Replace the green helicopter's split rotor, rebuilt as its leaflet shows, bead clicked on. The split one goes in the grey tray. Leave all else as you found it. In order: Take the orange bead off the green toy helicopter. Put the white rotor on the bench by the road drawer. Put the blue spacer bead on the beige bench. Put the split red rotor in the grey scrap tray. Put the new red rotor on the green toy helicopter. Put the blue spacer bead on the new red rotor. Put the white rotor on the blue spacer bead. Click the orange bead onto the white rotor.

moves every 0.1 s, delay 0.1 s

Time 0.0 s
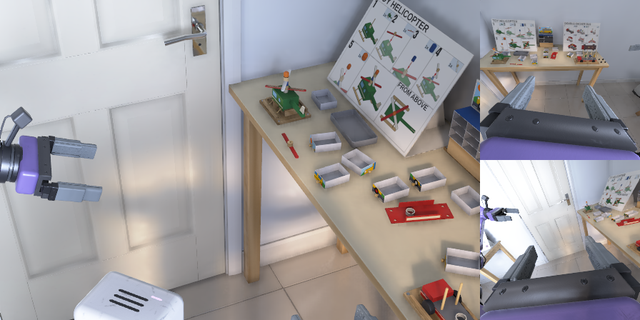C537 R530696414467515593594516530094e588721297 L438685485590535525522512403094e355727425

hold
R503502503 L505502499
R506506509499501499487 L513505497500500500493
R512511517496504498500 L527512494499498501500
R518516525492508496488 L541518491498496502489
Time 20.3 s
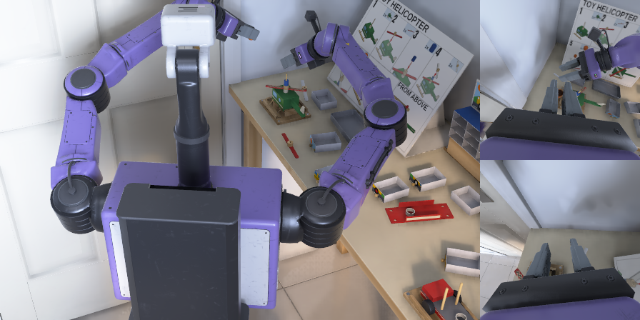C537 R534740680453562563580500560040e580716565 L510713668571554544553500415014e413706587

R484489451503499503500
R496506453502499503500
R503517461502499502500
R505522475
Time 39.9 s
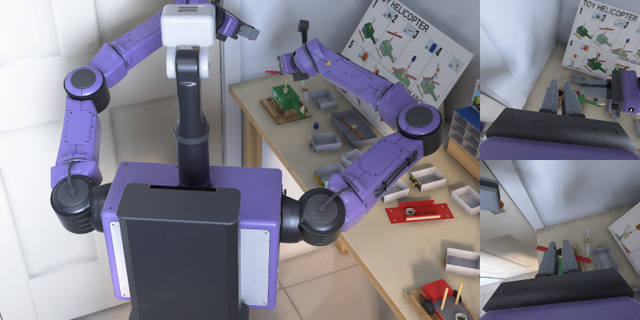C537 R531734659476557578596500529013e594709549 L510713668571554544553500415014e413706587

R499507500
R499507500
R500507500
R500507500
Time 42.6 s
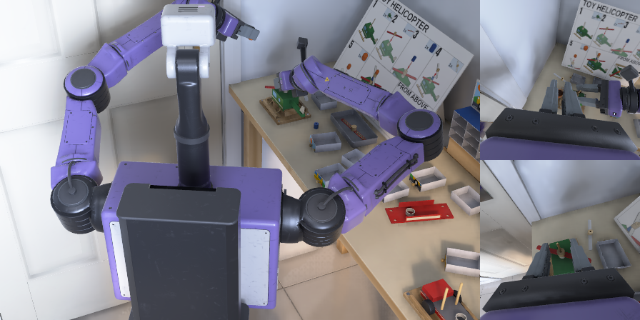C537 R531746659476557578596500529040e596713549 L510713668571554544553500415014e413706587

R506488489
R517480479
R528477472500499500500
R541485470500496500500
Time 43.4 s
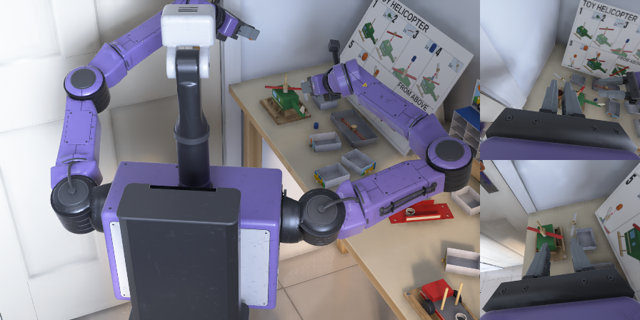C537 R550742644468557576592500539040e607718531 L510713667571554544553500415014e413706587

R511538468500486499500
R501531475500491500500
R498522483
R498512491
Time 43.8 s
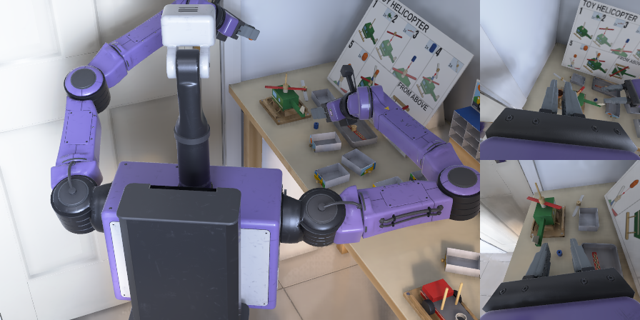C537 R554754633457557570585500552040e611727519 L510713667571554544553500415014e413706587

hold
R499502499
hold
hold
hold
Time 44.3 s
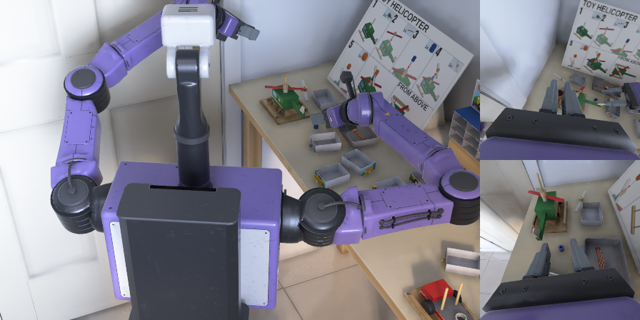C537 R553756632457557570585500553040e611728517 L510713668571554544553500415014e413706587

R502496496
R503494494
R502497496
R498504502500500500494
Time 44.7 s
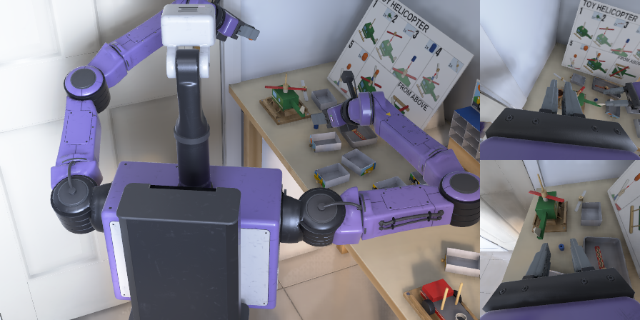C537 R554755631457557570585500553040e611728516 L510713668571554544553500415014e413706587

R493515511
R489522517
R489521516
R492515512
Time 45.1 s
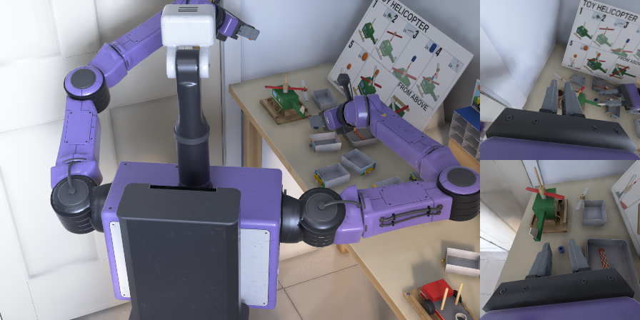C537 R552760634456557569585500553034e611728519 L510713668571554544553500415014e413706587

R496508506
R498503503
hold
hold
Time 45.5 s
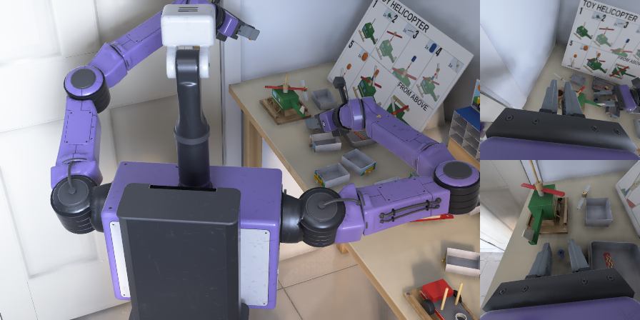C537 R550763637457557570585500553034e610727523 L510713667571554544553500415014e413706587

hold
R500500500499500500466
hold
R500500500
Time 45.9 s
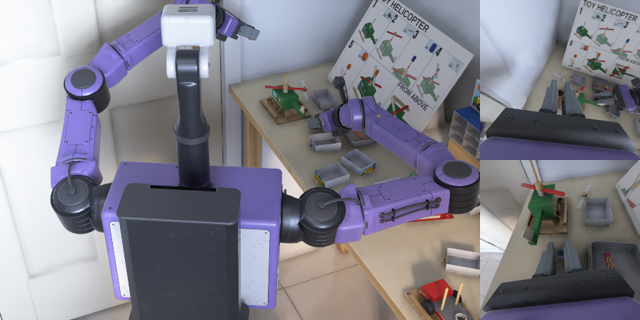C537 R550763637457557569585500553012e610727523 L510713668571554544553500415014e413706587

hold
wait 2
R499493501
R497484502
R493469507
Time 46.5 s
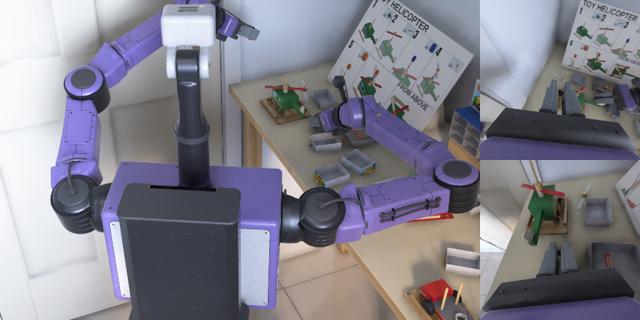C537 R550762637457558569585501553012e610726523 L510713668571554544553500415014e413706587

R488458513
R482451520
R477450525e486479531
R473452529501500499500
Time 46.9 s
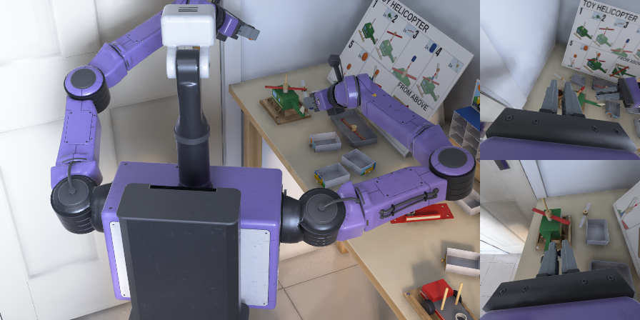C537 R546748642456558569585501553012e608722528 L510713667571554544553500415014e413706587

R470458532
R469467533501500500500
R470477532
R478490524
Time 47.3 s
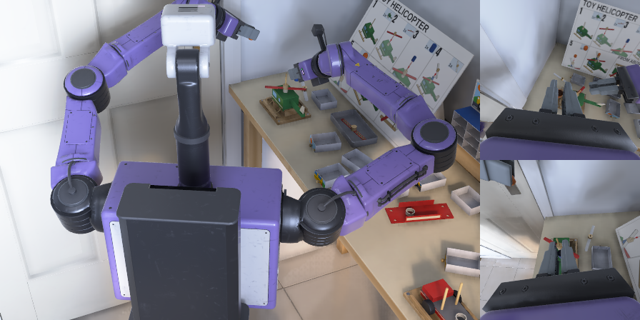C537 R535734653457558569585500553012e601714541 L510713668571554544553500415014e413706587

R486499516
R494503508
hold
hold
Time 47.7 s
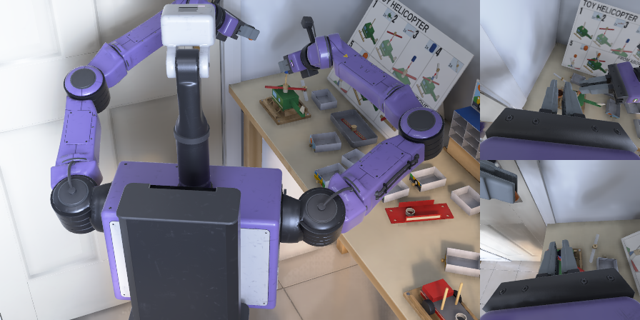C537 R530733659457558569585500553012e596711548 L510713668571554544553500415014e413706587

R500501500
hold
hold
R500500500
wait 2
R500501500
R500503500
R500505500
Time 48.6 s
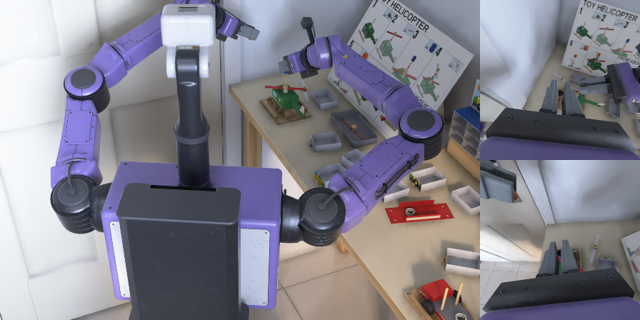C537 R530733659457557569585500553012e595711549 L510713668571554544553500415014e413706587

R500507500
R500507499
R500507499
R500507500
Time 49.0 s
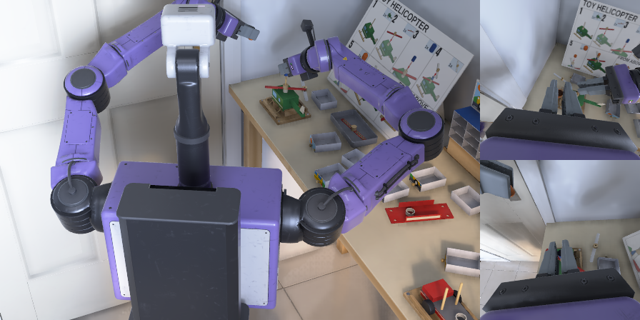C537 R530735659457557569585500553012e596712549 L510713668571554544553500415014e413706587

R499507500
R499507500
R500507500
R500507500
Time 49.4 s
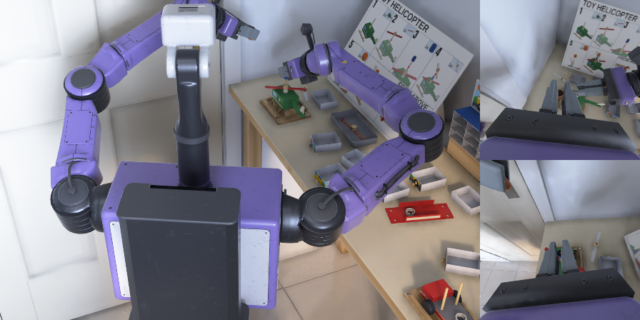C537 R530738659457557569585500553012e596713549 L510713668571554544553500415014e413706587

R500507500
R500507500
R500507500
R500507499
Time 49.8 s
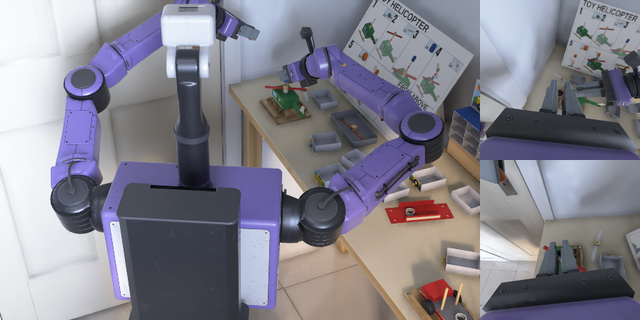C537 R530740659457557569585500553012e596713549 L510713668571554544553500415014e413706587

R500506499
hold
R500501500
hold
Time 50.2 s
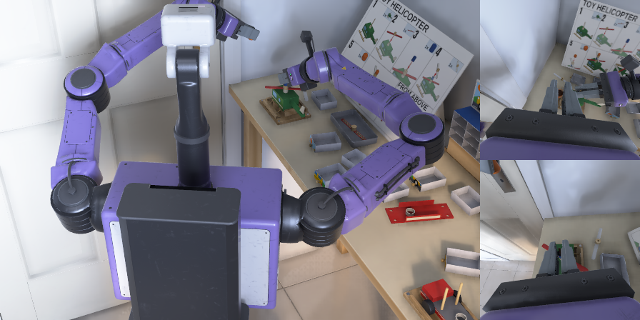C537 R530742659457558569585500553012e597714549 L510713668571554544553500415014e413706587

hold
R500500500500500500528
hold
hold
hold
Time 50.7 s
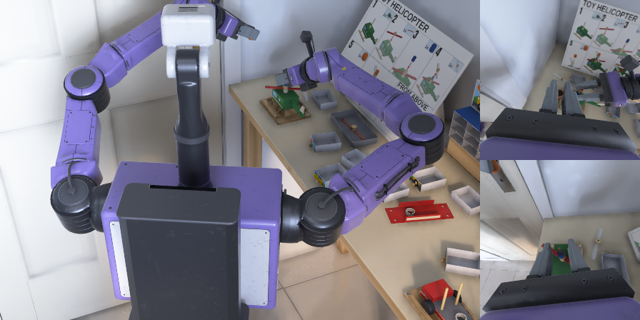C537 R530743659457558569585500553040e597714549 L510713668571554544553500415014e413706587

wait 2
R503493495
R509487490499499499500
R518481488498497499500
R526483491497494498500
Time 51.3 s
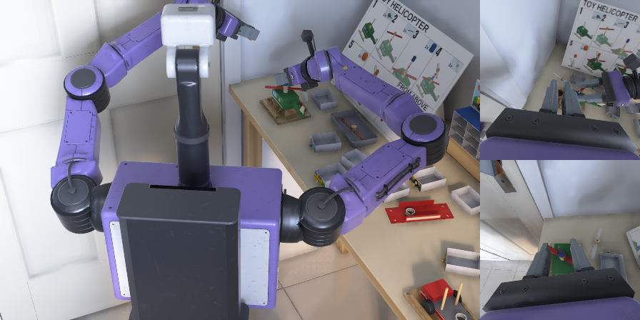C537 R531741658457558569585500553040e597714547 L510713668571554544553500415014e413706587

R532495506495491496500
R533511523494489495500
R530526538494490496500
R526535545495492497500
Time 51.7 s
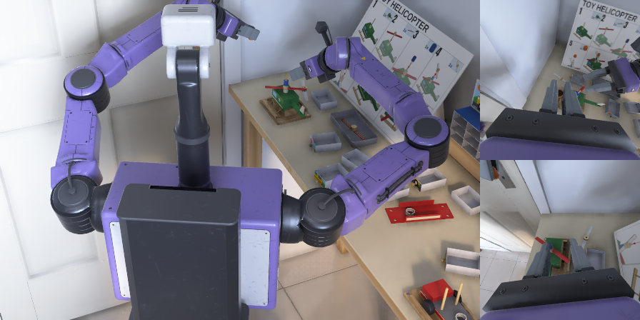C537 R542738659453563562579499561040e598714547 L510713667571554544553500415014e413706587

R519538545497495498500
R513537541
R506530531
R501521521
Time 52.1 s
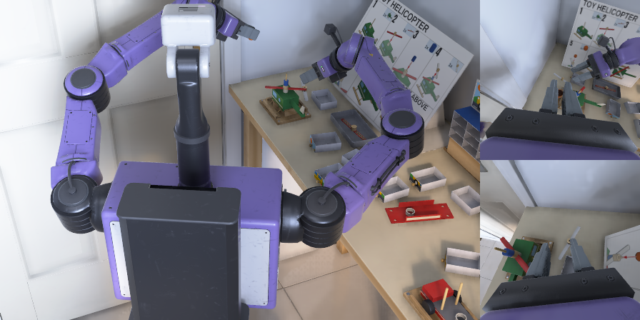C537 R549751674450567554574501567040e587720561 L510713668571554544553500415014e413706587

R499512511
R499505505
R500501502
hold
